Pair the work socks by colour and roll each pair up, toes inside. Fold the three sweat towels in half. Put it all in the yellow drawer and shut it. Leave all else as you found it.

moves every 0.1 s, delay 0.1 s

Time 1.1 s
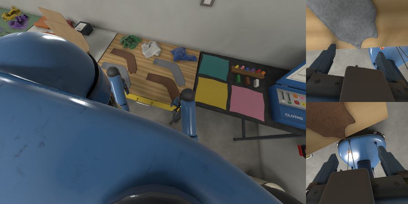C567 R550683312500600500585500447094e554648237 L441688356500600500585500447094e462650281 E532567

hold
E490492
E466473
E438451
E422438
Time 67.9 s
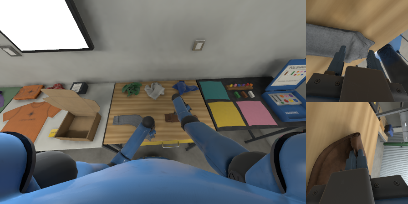C556 R588703344563557447536418455006e554631305 L496703311500600500562500422050e450653247 E500556

R500501499500500500500
hold
hold
R501499499500500500507
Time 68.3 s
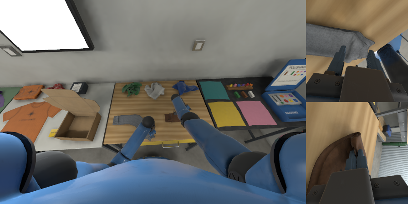C556 R588704344563556447536418456006e554629307 L496703311500600500562500422050e450653247 E500556

R501497498500500500514
R501497498
R502497497500500500520
R502496498
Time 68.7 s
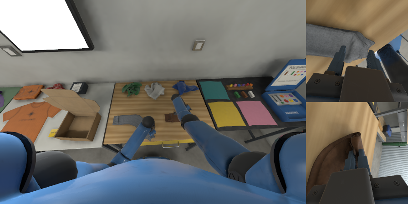C556 R588703343563556447536418456017e554631304 L496703311500600500562500422050e450653247 E500556

R501496499
R496494505503499502500
R491491510506498504500
R490489512510498506500
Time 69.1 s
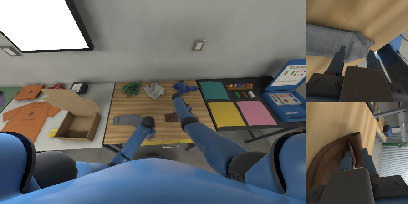C556 R588701344563558448537419454026e554634301 L496703311500600500562500422050e450653247 E500556

R491488511512499509505
R495489505512499510500
R500490499512499511509
R504491496512499512500
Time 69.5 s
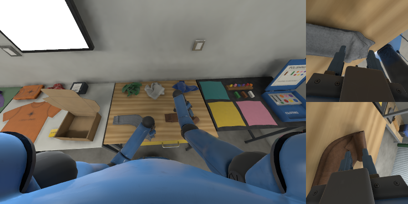C556 R584696348556573461548433443026e555640292 L496703311500600500562500422050e450653247 E500556

R505492494512500512513
R505494494512500511500
R505496494512500511504
R504498495511500512500
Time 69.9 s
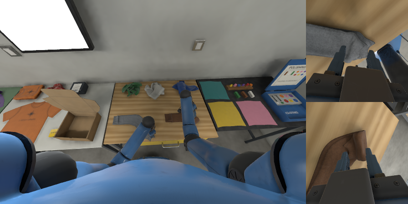C556 R586693346541588477558455432040e558646280 L496703311500600500562500422050e450653247 E500556

R504500495510499513504
R504501495509499513500
R504502495508499514503
R503502496508500514500
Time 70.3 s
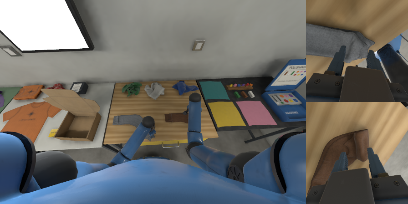C556 R588692343523597492566479428048e561650270 L496703311500600500562500422050e450653247 E500556

R503503496508500514504
R503504496508499515500
R504504496508499514500
R503504497507500511500
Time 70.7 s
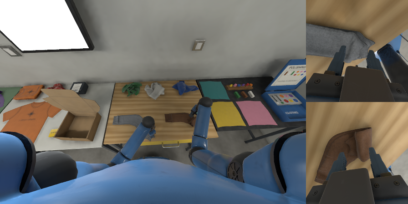C556 R589694342501600505568503427055e563651265 L496703311500600500562500422050e450653247 E500556

R502503498505500507500
R501501499502500503500
R500500500500500501503
hold
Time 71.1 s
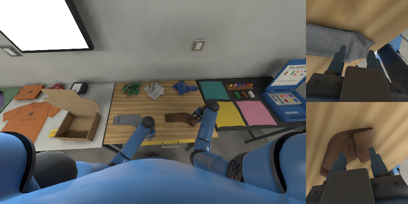C556 R590695341489599513567517428055e564651262 L496703311500600500562500422050e450653247 E500556

R500500500
hold
hold
R503501496503500502500
